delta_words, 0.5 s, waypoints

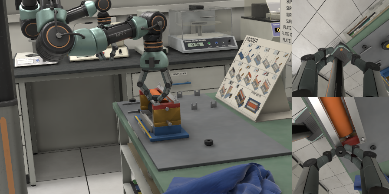R 12 357 1519, -1 100 1, 98 1 -21, 17, tips 0 -18 145, 12 17 146, -12 15 146. L -191 314 2148, 0 100 0, 83 0 -55, 32, tips 0 25 146, 12 -24 147, -12 -24 147. Base. Camera 1332, -1 23 97, 100 5 0

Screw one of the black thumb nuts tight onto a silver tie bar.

R down 2 away 3 cw 64 tipleft 1 close 15t500523490i500481492m500483493 L right 0 tipaway 0 close 1i500499500m500500500 B500500500
